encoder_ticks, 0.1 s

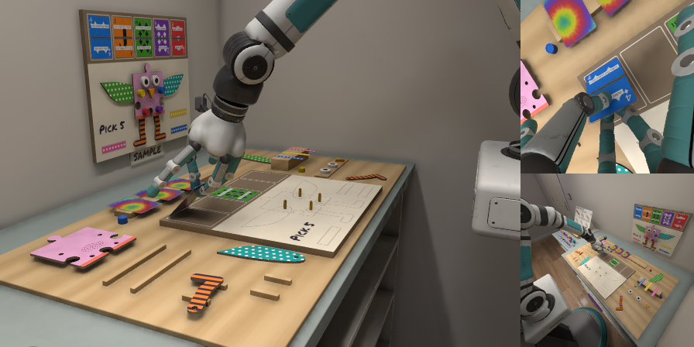R joints -23 24 110 -27 26 -135, 624 190 82, 42 -4 -91, -91 -3 -42, 2, tips 0 -4 147, 102 -33 138, 7 9 147, -7 9 147, -101 -33 138. Torso joints 642. Base. Camera 171 903 336, 40 -88 -27, -91 -42 0
1783,2324,3299,1740,2342,507,2,0,-4,147,102,-33,138,7,9,147,-7,9,147,-101,-33,138,642,0,0,2048

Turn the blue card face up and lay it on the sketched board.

1778,2325,3317,1721,2327,533,0,0,0,144,102,-33,138,5,6,145,-4,6,145,-100,-33,139,642,0,0,2048
